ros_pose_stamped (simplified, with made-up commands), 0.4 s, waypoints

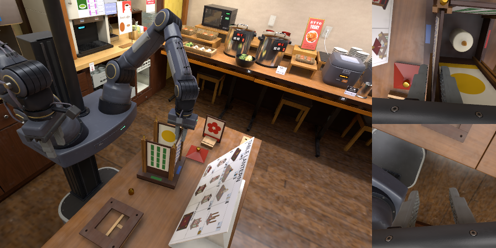R 241 -282 312, 0 0 -100, 45 -89 -1, 42. L 481 75 209, 0 -1 -100, -98 -19 0, 18. Base. Camera 733 -510 772, -30 74 -61, 89 45 11
right_pose: {position: {x: 0.2409, y: -0.2821, z: 0.3120}, orientation: {x: -0.973, y: -0.231, z: 0.001, w: 0.002}}
right_gripper: {position: 0.0422}
left_pose: {position: {x: 0.4806, y: 0.0749, z: 0.2088}, orientation: {x: 0.772, y: -0.636, z: 0.002, w: 0.002}}
left_gripper: {position: 0.0179}
base: {forward: 0.0000, left: 0.0000, turn_left: 0.000}

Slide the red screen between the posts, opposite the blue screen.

right_pose: {position: {x: 0.2406, y: -0.2821, z: 0.3120}, orientation: {x: -0.973, y: -0.231, z: 0.001, w: 0.002}}
left_pose: {position: {x: 0.4806, y: 0.0780, z: 0.2499}, orientation: {x: 0.786, y: -0.618, z: 0.002, w: 0.001}}
base: {forward: 0.0000, left: 0.0002, turn_left: 0.000}
